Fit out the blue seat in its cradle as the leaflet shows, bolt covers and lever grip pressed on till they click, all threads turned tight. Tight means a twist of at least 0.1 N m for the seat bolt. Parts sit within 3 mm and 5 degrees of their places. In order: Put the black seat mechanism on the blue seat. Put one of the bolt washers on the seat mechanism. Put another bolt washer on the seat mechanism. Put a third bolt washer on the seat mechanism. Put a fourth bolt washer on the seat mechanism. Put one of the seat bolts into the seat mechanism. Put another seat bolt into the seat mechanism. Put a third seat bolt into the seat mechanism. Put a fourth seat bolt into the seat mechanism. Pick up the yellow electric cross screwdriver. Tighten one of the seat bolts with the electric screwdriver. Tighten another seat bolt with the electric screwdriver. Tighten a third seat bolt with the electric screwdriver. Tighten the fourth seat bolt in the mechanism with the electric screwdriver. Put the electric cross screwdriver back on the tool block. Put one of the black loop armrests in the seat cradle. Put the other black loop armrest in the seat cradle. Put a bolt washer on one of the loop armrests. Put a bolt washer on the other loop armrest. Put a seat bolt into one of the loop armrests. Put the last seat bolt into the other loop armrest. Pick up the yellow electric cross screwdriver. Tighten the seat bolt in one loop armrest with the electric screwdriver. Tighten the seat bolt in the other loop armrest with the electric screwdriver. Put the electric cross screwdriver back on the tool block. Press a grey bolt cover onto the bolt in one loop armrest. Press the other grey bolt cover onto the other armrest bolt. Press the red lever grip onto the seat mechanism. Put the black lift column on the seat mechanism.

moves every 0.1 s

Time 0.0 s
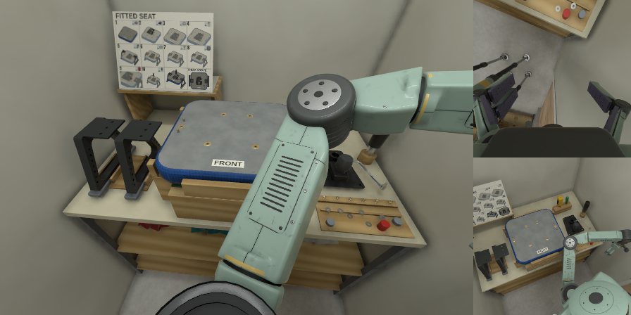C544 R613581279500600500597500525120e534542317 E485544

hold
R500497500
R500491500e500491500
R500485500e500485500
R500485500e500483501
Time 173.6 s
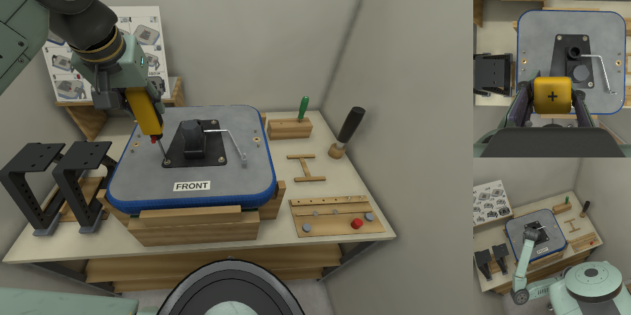C548 R452556338497590543600500507041e413549246 E496547

R508477493
R517477487
R533484487
R547493491500501500500
R556499498
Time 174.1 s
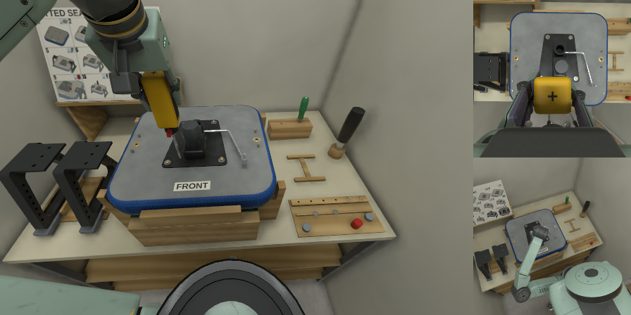C548 R467549333497590543600500506041e416541249 E496547

R556503505e510486535
R550504512500501499500e511490542
R542503517e511497548
R530501516e510498538
R519500513500501500500
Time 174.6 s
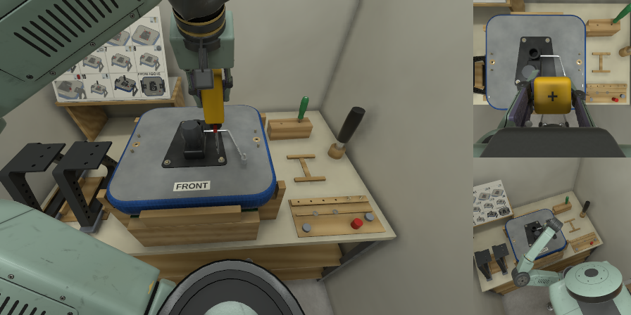C548 R488550339498590543600500505041e422536268 E496547

R507500507
hold
hold
hold
R500504498501500500500
R500509497
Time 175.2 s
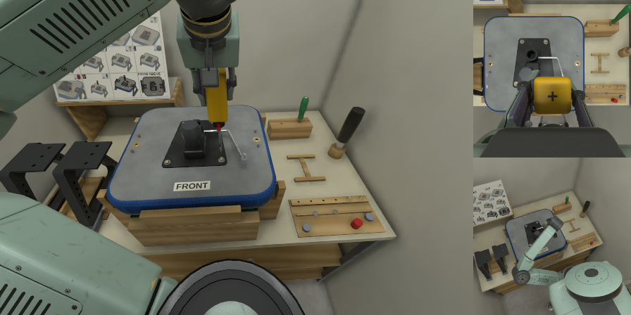C548 R490550341498590543600500505041e423536270 E496547

R500512497
R500512498
R500511499
R499509500
R500506500
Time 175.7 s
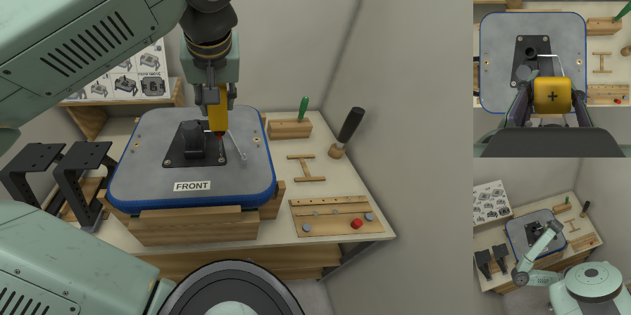C548 R490556340498590544600500505041e421539270 E496547

hold
R500507501
hold
hold
hold
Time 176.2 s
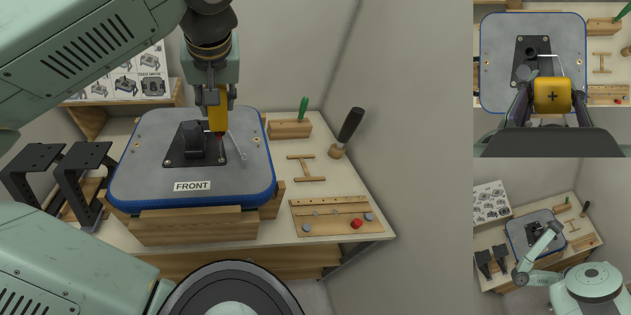C548 R490556340498590544600500505041e421539270 E496547

hold
hold
R500507501
hold
hold
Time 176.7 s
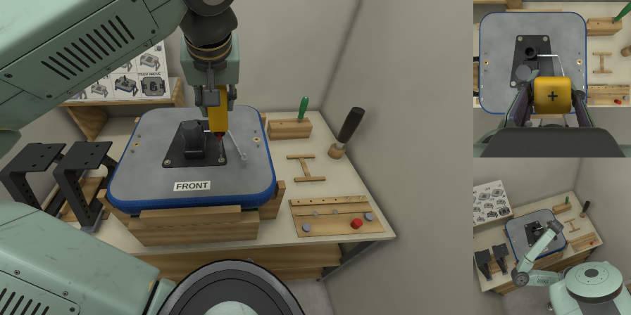C548 R490556340498590544600500505041e421539270 E496547

hold
hold
hold
R500506501
hold
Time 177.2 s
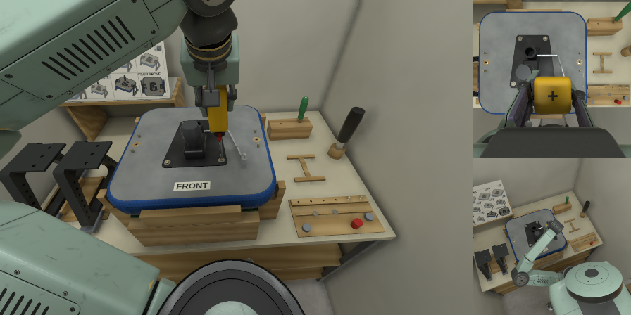C548 R490557340498590544600500505041e421539270 E496547

R500506501
hold
hold
hold
hold
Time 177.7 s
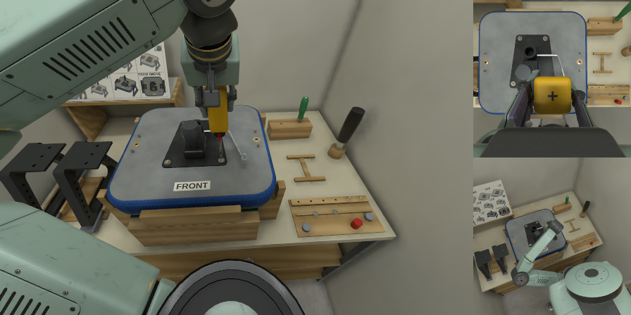C548 R490557340498590544600500505041e421539270 E496547

hold
R500505500
hold
hold
hold
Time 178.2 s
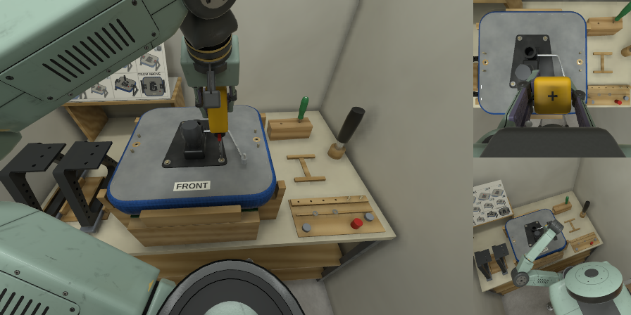C548 R490557340498590544600500505041e421539269 E496547

R500505501
R500506501
hold
hold
hold
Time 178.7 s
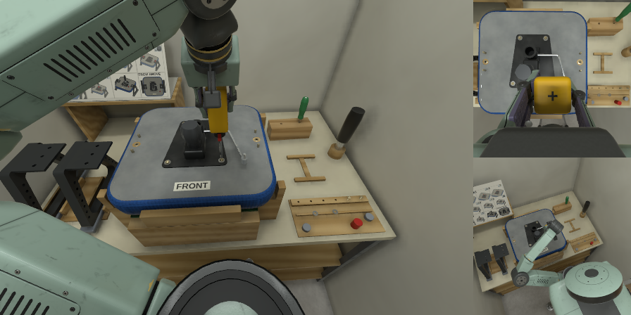C548 R490557340498590544600500506041e421539270 E496547

R500506500
hold
hold
hold
hold
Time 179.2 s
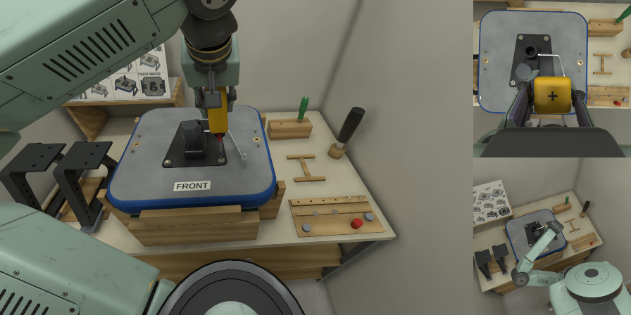C548 R489557340497590544600499507041e421539269 E496547

R501503501499502500500
R500500501
R500499500499500500500
R500497500500499500500
R500492500
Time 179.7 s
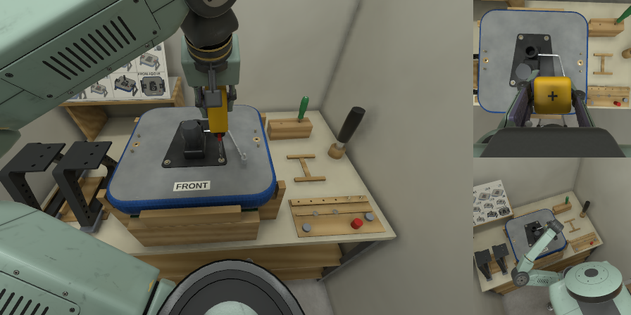C548 R489557340497590544600500508041e421538269 E496547

R501485501
R505478505
R510475513
R518475526
R526480537e527487541
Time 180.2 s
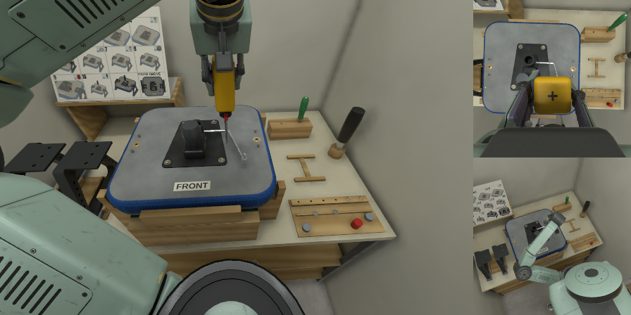C548 R493547345497590543600500508041e427531275 E496547

R531488543e530492547
R533494546e531499549
R532500546e531503546
R533505546e532504542
R532510545e532509540
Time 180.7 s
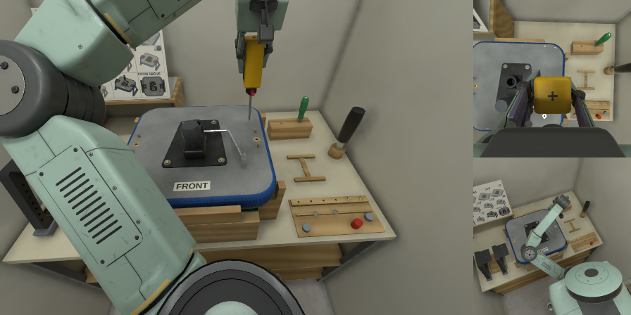C548 R511545370497590543600500508041e444530298 E496547

R532513545e533514541
R532518545e533515536
R530521543
R530523542
R530525542501501500500
